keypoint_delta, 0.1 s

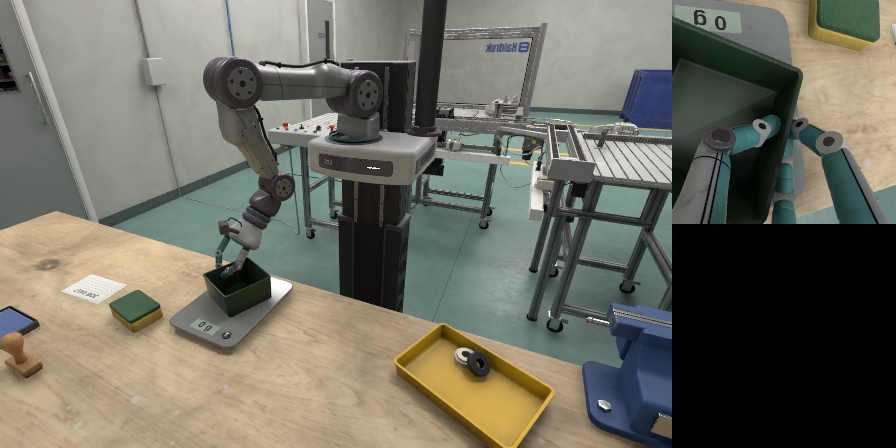R -259 445 671, -53 75 -40, -55 5 83, 0, tips 0 -10 121, 1 1 121, -5 3 119. Camera 1382, -1 44 90, 100 2 0

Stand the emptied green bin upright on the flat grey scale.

R500501499515498479486501522t500521485i475486472m523487477
